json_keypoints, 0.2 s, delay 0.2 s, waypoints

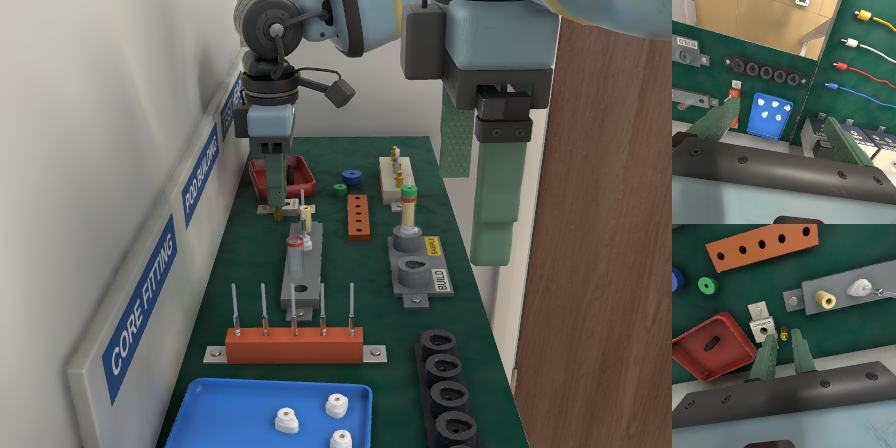R 624 -338 839, 0 1 -100, 1 100 1, 21. L 469 71 1022, 0 0 -100, 0 100 0, 110. Base. Camera 553 461 1206, 0 -89 -46, -100 1 -1
{"right": {"points": [624.5, -338.7, 959.2, 624.2, -358.1, 839.0, 624.6, -317.5, 839.3]}, "left": {"points": [468.7, 71.2, 1142.4, 468.6, 136.2, 1022.4, 468.7, 6.2, 1022.4]}, "base": [0.0, 0.0, 0.000]}

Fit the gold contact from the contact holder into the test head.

{"right": {"points": [624.3, -338.1, 945.9, 624.0, -357.9, 825.8, 624.7, -317.4, 826.0]}, "left": {"points": [468.6, 71.2, 1142.4, 468.5, 136.1, 1022.4, 468.6, 6.1, 1022.5]}, "base": [0.2, 0.4, 0.000]}
